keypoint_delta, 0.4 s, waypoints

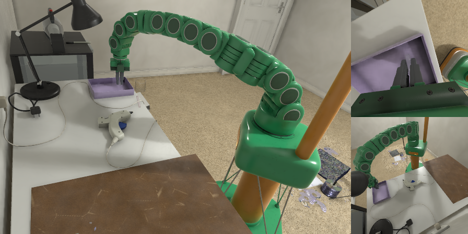R -212 594 1187, 0 100 1, 97 -1 26, 10. Camera 1388, 8 54 84, 99 -15 0

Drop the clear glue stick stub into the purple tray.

R500512499481501496516501505
